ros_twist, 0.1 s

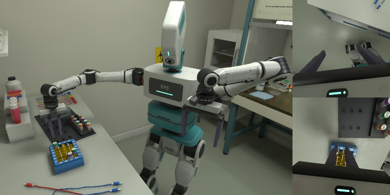R 526 -460 114, 0 0 -100, -91 42 0, 28. L 342 278 279, 0 0 -100, 0 -100 0, 128. Base. Camera 1073 496 781, -76 -50 -41, -56 83 2

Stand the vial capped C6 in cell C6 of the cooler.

right_twist: {linear: {x: -0.182, y: -0.124, z: 0.006}, angular: {x: -0.02, y: -0.02, z: 0.12}}
right_gripper: {position: 0.034}
left_twist: {linear: {x: 0.000, y: 0.000, z: 0.000}, angular: {x: 0.00, y: 0.00, z: 0.00}}
left_gripper: {position: 0.128}
cmd_vel: {linear: {x: 0.000, y: 0.000}, angular: {z: 0.00}}
